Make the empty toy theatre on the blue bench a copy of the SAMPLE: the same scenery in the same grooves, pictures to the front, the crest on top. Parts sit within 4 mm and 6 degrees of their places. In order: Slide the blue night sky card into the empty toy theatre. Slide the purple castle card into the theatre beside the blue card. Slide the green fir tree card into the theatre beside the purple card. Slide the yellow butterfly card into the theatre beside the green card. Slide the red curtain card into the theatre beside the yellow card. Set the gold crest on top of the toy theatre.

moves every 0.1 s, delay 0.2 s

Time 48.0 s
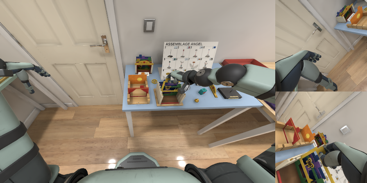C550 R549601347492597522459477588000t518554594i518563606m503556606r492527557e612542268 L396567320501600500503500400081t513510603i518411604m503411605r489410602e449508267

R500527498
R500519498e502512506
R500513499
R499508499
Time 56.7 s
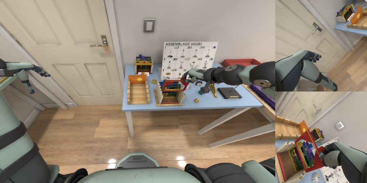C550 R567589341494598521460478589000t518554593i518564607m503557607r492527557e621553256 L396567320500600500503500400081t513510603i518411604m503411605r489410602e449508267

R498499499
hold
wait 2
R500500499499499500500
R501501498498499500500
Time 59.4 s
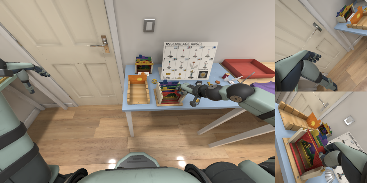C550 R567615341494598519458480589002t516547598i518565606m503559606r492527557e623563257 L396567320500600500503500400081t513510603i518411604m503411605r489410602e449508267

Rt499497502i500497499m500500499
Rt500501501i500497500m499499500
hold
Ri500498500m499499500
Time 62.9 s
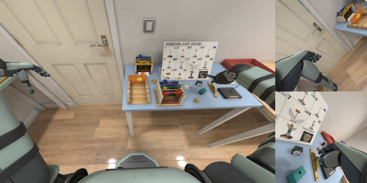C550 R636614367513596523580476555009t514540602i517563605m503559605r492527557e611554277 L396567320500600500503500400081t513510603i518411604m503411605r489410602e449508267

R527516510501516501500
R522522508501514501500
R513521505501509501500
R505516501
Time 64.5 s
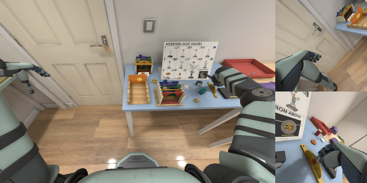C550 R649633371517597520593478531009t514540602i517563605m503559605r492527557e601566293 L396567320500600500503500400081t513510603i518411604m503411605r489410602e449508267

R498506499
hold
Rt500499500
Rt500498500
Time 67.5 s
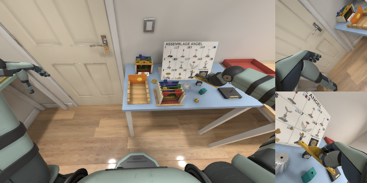C550 R611608365506594533561470573000t516554593i519563607m504561607r492527557e615553270 L396567320500600500503500400081t513510603i518411604m503411605r489410602e449508267

R475488495501489499500
R485493496501493499500
R492497498
hold
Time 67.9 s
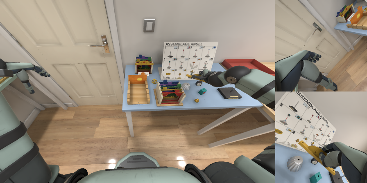C550 R600604364502593535548468582000t516554593i519563607m504561607r492527557e617554267 L396568320500600500503500400081t513510603i518411604m503411605r489410602e449508267

hold
R500499499
B499499499
B491496494
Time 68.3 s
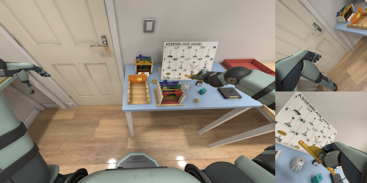C550 R599604364502593535547468582000t516554593i519563607m504561607r492527557e617554267 L396568320500600500503500400081t513510603i518411604m503411605r489410602e449508267

B478490486
B465484478
B458481474
B460483475
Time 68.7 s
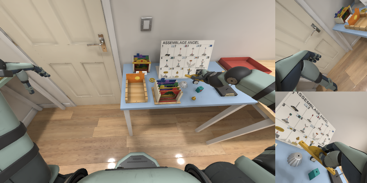C551 R600604363502594535547468582000t516554593i519563607m504561607r492527557e619553264 L396568319501600500503500400081t513510603i518411604m503411605r489410602e450508265

B472488482
B488495492
hold
hold
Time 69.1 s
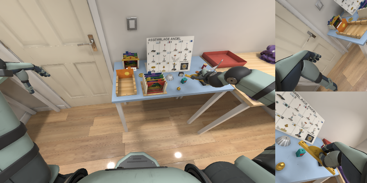C550 R598604365502593536547468582000t516554593i519563607m504561607r492527557e616554269 L395567321500600501503501400081t513510603i518411604m503411605r489410602e447509270

hold
hold
hold
hold
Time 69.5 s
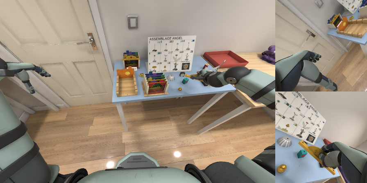C550 R599604364502593535547468582000t516554593i519563607m504561607r492527557e617554266 L396567320500600500503500400081t513510603i518411604m503411605r489410602e449508267

hold
hold
hold
R493498497500498500500
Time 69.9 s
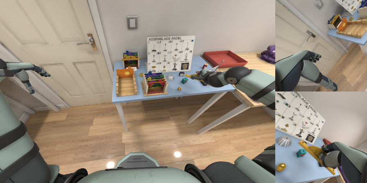C550 R599604364502594535547468582000t516554593i519563607m504561607r492527557e617554266 L396568320500600500503500400081t513510603i518411604m503411605r489410602e449508267

R483497497501495500500
R469496497501492499500
R456495496501488499500
R447494495502485499500
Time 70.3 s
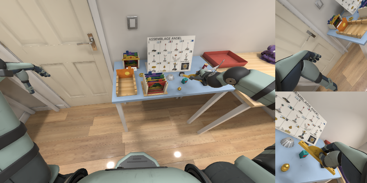C550 R592603364500593536542467585000t516554593i519563607m504561607r492527557e616552268 L396567320500600500503500400081t513510603i518411604m503411605r489410602e449508267

R444494494502484499500
R444494494502485499500
R443494495502485500500
R443494495501484500500e485492517
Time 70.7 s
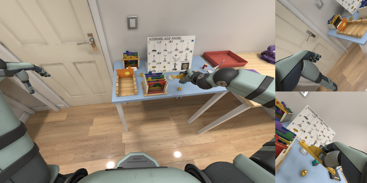C550 R569601362493592538521464591000t516554593i519563607m504561607r492527557e612548272 L396568320500600500503500400081t513510603i518411604m503411605r489410602e449508267

R444494495501484499500
R447496495502485499500
R452499495502486500500
R467504496501490500500
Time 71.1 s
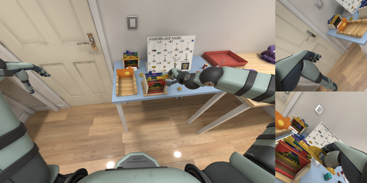C550 R546599361486592538500462592000t516554593i519563607m504561607r492527557e605543279 L396567320500600500503500400081t513510603i518411604m503411605r489410602e449508267

R483508498
R494506498500499500500
R499502499
hold
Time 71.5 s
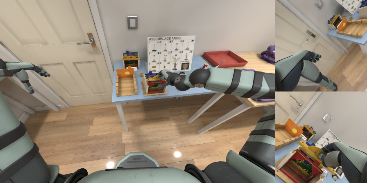C550 R536601360483591537492461592000t516554593i519563607m504561607r492527557e601543283 L396567320501600500503500400081t513510603i518411604m503411605r489410602e449508267

R501499499
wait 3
R501499499
hold
hold
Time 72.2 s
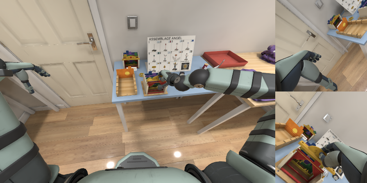C550 R536601360483591537492461592000t516554593i519563607m504561607r492527557e601543283 L396567320501600500503500400081t513510603i518411604m503411605r489410602e449508267

hold
R499504499
R498508499500501500500
R497510499
R498509499501501500500
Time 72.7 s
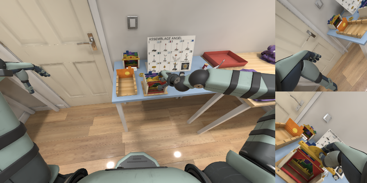C550 R536604360483591537492461592000t516554593i519563607m504561607r492527557e601543284 L396567320501600500503500400081t513510603i518411604m503411605r489410602e449508267

R499509499501501500500
R499509499
R500508499
R500507499
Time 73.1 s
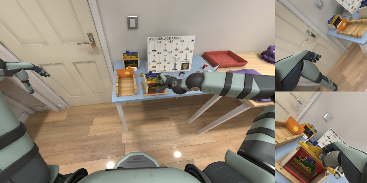C550 R535607360483591538493461592000t516554593i519563607m504561607r492527557e600545286 L396567320501600500503500400081t513510603i518411604m503411605r489410602e449508267

R500508499
R500508499
R500507499
R500506499
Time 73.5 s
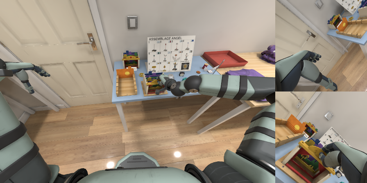C550 R535611360484591538493461592000t516554593i519563607m504561607r492527557e600547287 L396567320501600500503500400081t513510603i518411604m503411605r489410602e449508267

hold
R500501499
hold
hold
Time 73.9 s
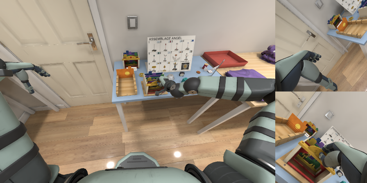C550 R535613360483591538493461592000t516554593i519563607m504561607r492527557e600548288 L396567320501600500503500400081t513510603i518411604m503411605r489410602e449508267

Rt499485508i498503499m498503499
Rt500484509
Rt502483509i498503499
Rt500485506i498503499m498503499
Rt498495502i500501500m499503499
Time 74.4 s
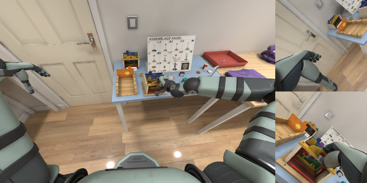C550 R535613360483591538493461592013t517539601i517566606m503563606r492527557e600548288 L396567320501600500503500400081t513510603i518411604m503411605r489410602e449508267

Rt497501499i500499500m499503499
Ri501499500m501503499
Rm502502499
Rt500503498i501499500m502501499
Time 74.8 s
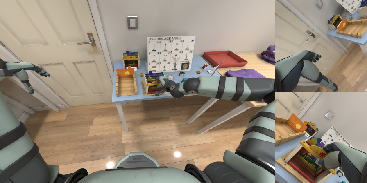C550 R535613360484591538493461592015t514537601i517566605m503564605r492527557e600548288 L396567320501600500503500400081t513510603i518411604m503411605r489410602e449508267

Rm502500500
Rm501498501
Rm500497501
R500498499m499498501
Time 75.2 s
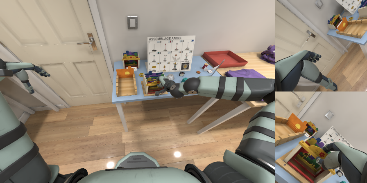C550 R535613360484591538493461592013t514540600i518565605m505565605r492527557e600548288 L396567320501600500503500400081t513510603i518411604m503411605r489410602e449508267

R500492499m498499500e501499499
R500484498m498500500e501495497
R499472495e500487493
R499466491e499482490
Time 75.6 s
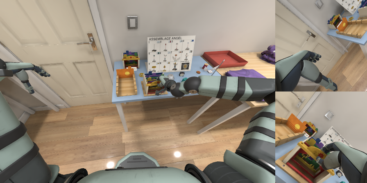C550 R536610360483591538493461592012t514540600i518565605m503563605r492527557e601547287 L396568320501600500503500400081t513510603i518411604m503411605r489410602e449508267

R498471488t500499501e499484490
R499482488t499496503m501500500e499490493
R499491493t499494504e499495497
Rt499494503e499499500
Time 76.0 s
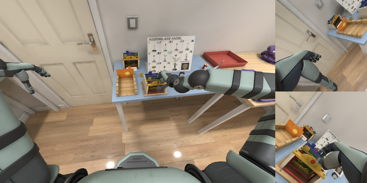C550 R535599356483591538493461592013t514539601i518565605m503563605r492527557e601541283 L396568320501600500503500400081t513510603i518411604m503411605r489410602e449508267

Rt499495502
R500500499
R500499498t500487501i500493500m500496500r500501515
R500496494t500484501i500497500m500499500r498528543
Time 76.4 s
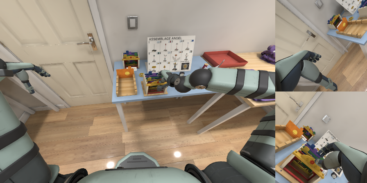C550 R535598356483591538493461592019t513532604i518565605m504563605r492527557e601540282 L396568320501600500503500400081t513510603i518411604m503411605r489410602e449508267

R499491489t500483500i500501500m500503500r497538543
R498483480t500485500i500508500m500508500r498540529
R497476472t500487500i500511500m500511500r499526508
R496473467t500487500i500511500m500512500r500514502
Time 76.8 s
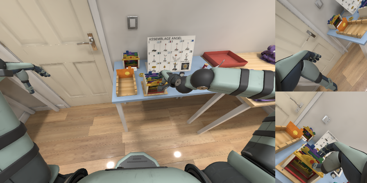C550 R534594351483591538493461592037t513515605i518565605m504565605r490559601e601538279 L396567320501600500503500400081t513510603i518411604m503411605r489410602e449508267

R496474468500500499500t500488500i500511500m500512500r500514500
R497481477t500488500i500511500m500512500r500513500
R498488486t500488499i499509500m500511499r500514499
R500495493t500489499i499510499m500511500r500512500
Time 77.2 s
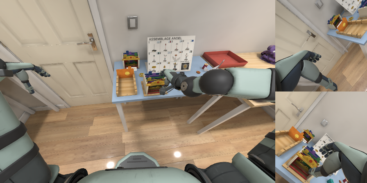C550 R533584340484591538493460592065t513500605i518578606m504579606r490578603e600529272 L396567320501600500503500400081t513510603i518411604m503411605r489410602e449508268

Ri500507499
R500499499m500504500
hold
hold
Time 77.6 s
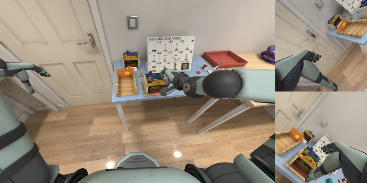C550 R533583338484591538493461592080t513490603i518589604m504589606r490590602e600528271 L396568320501600500503500400081t513510603i518411604m503411605r489410602e449508267

hold
hold
hold
hold
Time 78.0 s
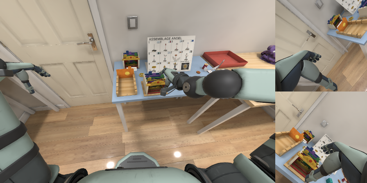C550 R533583338484591538493461592080t513490603i518589604m504589605r490590602e600528271 L396568320501600500503500400081t513510603i518411604m503411605r489410602e449508267

hold
hold
hold
hold
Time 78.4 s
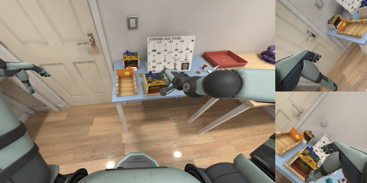C550 R533583338484591538493461592080t513490603i518589604m504589605r490590602e600528271 L396568320501600500503500400081t513510603i518411604m503411605r489410602e449508267

done
